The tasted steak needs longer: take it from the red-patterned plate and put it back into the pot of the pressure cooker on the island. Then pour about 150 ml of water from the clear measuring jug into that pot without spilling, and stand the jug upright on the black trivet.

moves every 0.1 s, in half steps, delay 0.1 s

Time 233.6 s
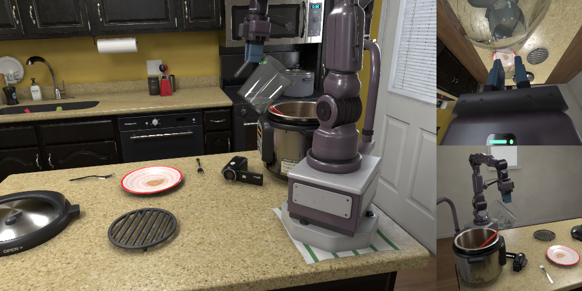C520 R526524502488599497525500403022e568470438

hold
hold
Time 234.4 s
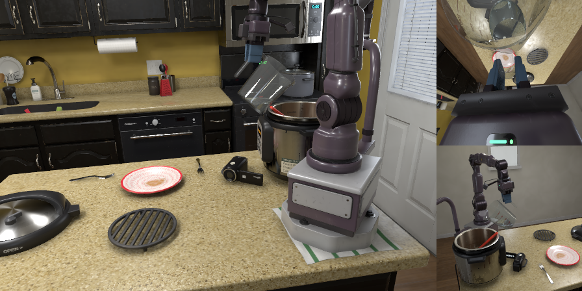C520 R526524502489599497525500403022e568470438

hold
R493500490502496493500
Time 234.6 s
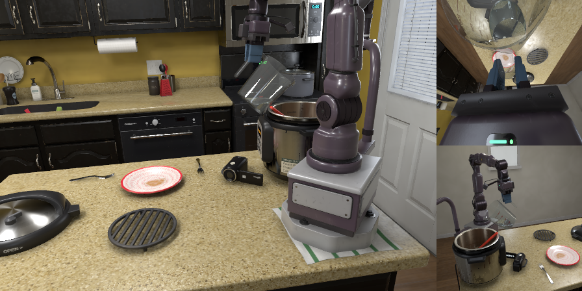C520 R526524502489599497525500403022e568470438

R485502477504492484500
R475506466507488475500
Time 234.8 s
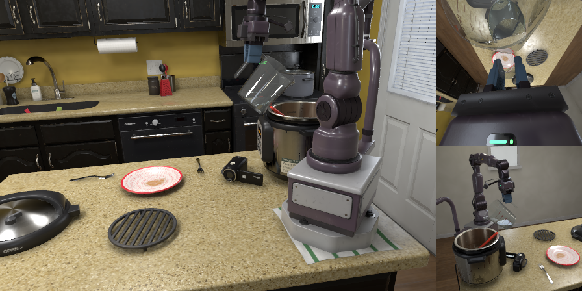C520 R525524500493600498527500404022e568470438

R468510455510486470500
R461516447512482465500
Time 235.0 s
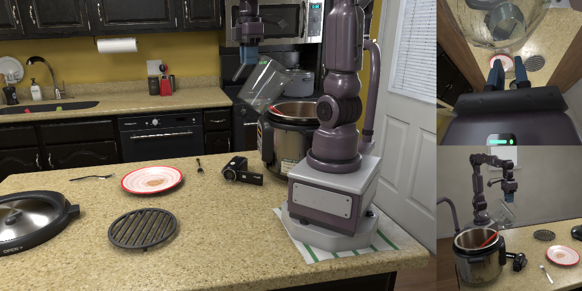C520 R522525497503600500531500405022e567470438

R456522442516480462500
R451528440518480461500
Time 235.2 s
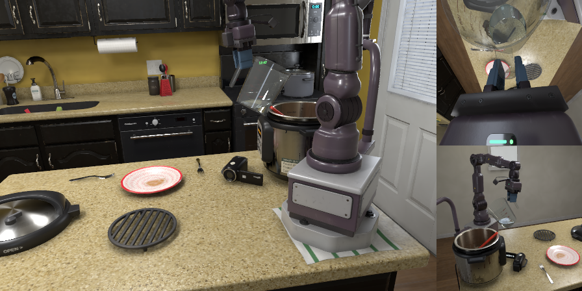C520 R517527491516598506538500407022e566470438

R450534438518478463500
R446544433517474466500
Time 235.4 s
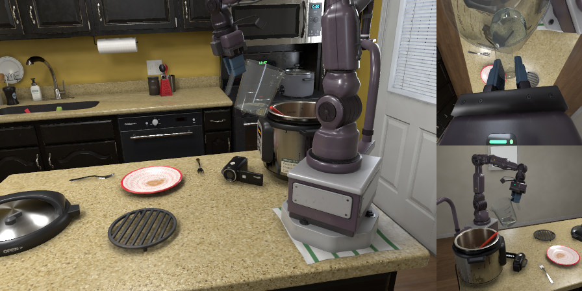C520 R511531483532593517546500411022e561471442

R441552428518472470500
R433552424517470474500e425522541
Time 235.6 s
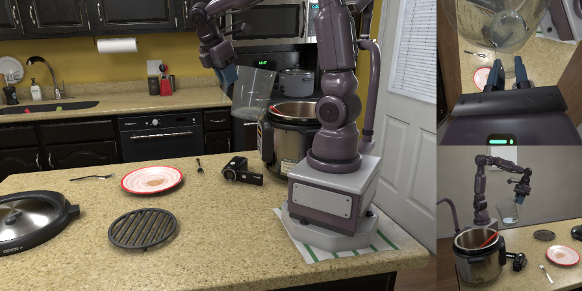C520 R506535477539589524553500415022e558471444

R431546423515468479500
R428544421511468486500
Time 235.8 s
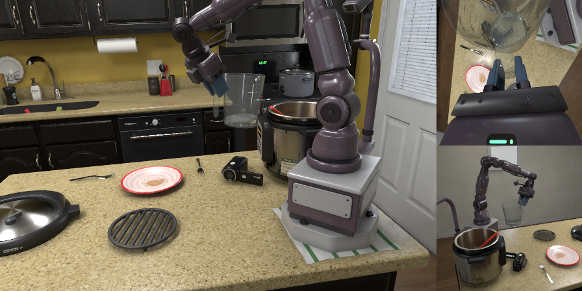C520 R499541469543583535563500422022e550473448

R427542417510466491500
R425542418507464494500
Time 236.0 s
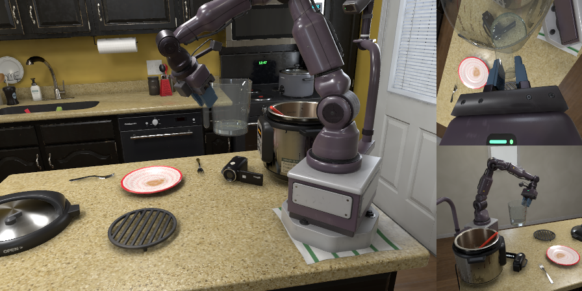C520 R491546460542580543572500430022e541477450

R425542418503464497500
R425542418502464499500
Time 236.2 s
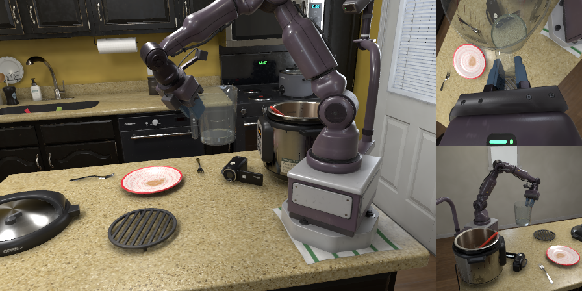C520 R483550451537578550581500441022e532481450

R423542419500462500500
R423542417499462498500
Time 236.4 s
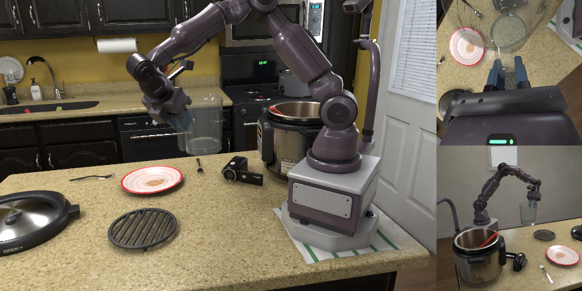C520 R473556440528578556590500455022e521489445

R423542417500462500500
R423542419500462500500
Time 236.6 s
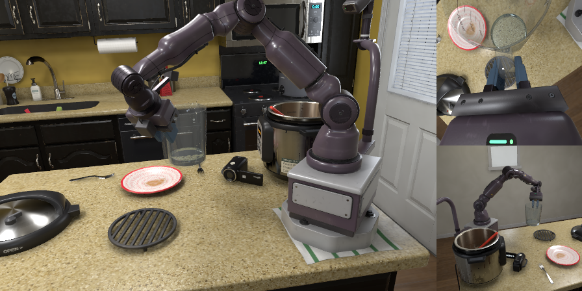C520 R467560433522578559594499465022e517492443

R424544420500464500500
R430554425500466500500e450574446
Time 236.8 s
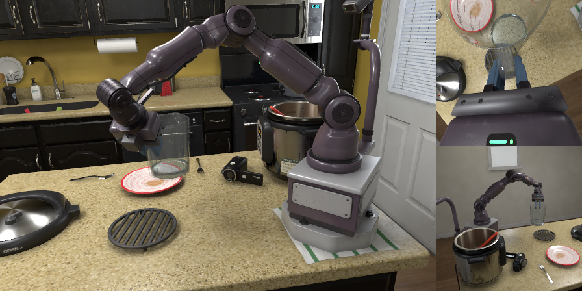C520 R459564425514578561598500478022e511498438

R439564435500470500500
R455574455500478500500
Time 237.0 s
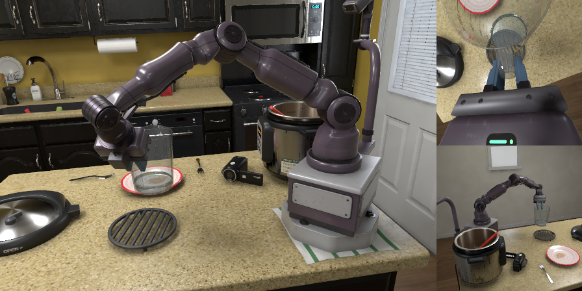C520 R450572415505578562600499493022e503510429

R469578474502486501500
R484566490
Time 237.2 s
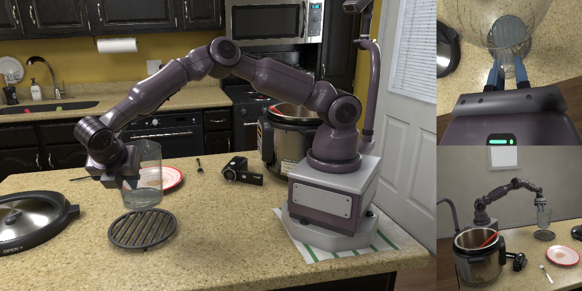C520 R447579412502578562600500497022e502513427

R495546497502498499500
R499522502
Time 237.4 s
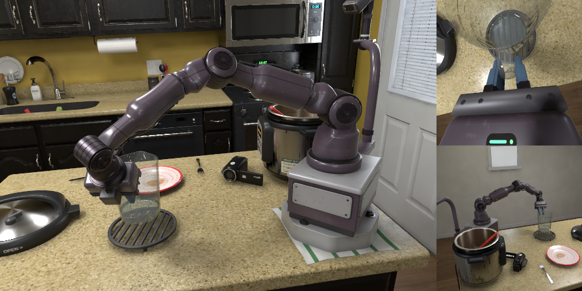C520 R446586411501578563600500499022e500518425

hold
hold
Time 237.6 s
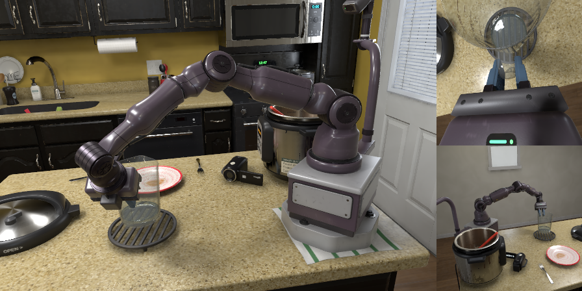C520 R446588411501578563600500499022e500520424

hold
hold
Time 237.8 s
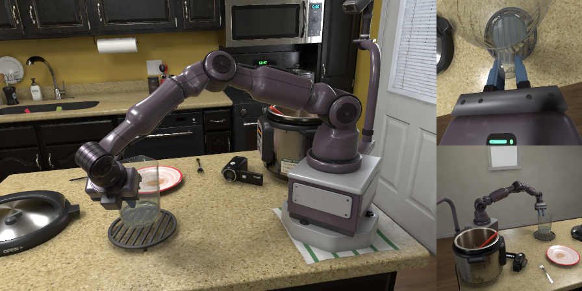C520 R446588411501578562600500499022e500520424

hold
hold
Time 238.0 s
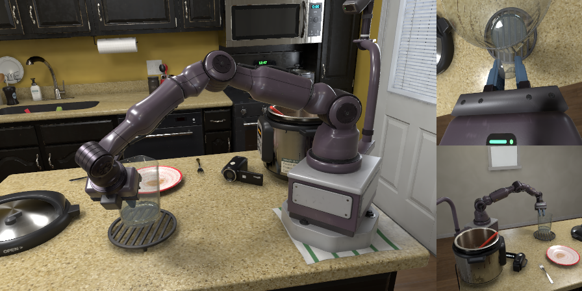C520 R446587411501578562600500499022e500520424

hold
hold
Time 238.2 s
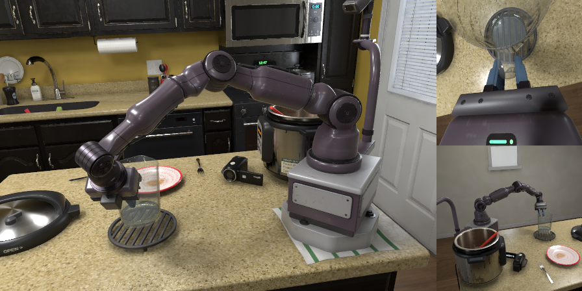C520 R446587411501578562600500499022e500520424

hold
hold
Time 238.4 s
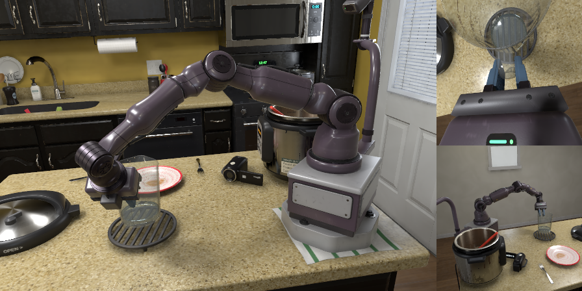C520 R446587411501578562600500499022e500520424

hold
R500510500
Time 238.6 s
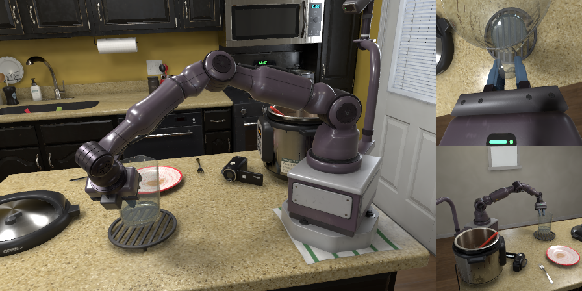C520 R446587411501578562600500499022e500520424

R498522501504500499500
R498530501
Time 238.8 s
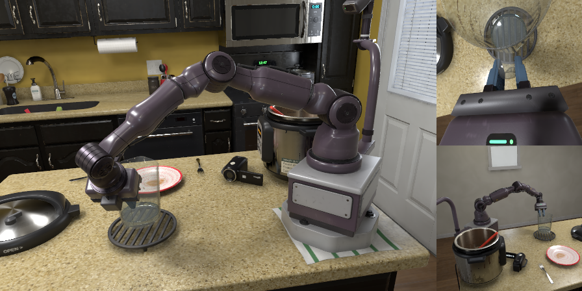C520 R446589411501578563600499499022e499520424

R501528502
R501522502
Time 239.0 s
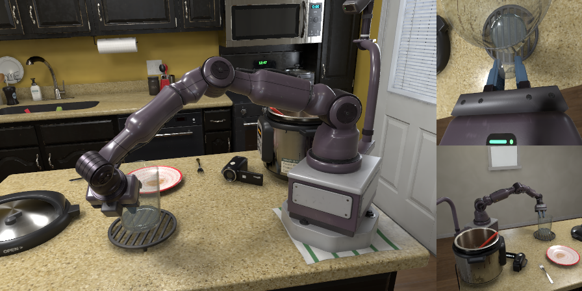C520 R446593411501577563600499499022e499523423

R500516500502500501500
hold
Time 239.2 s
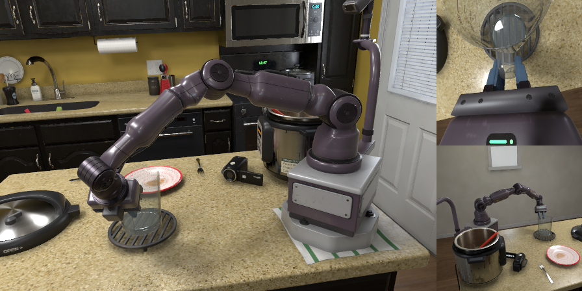C520 R446595412501577563600499499022e498524423

hold
hold
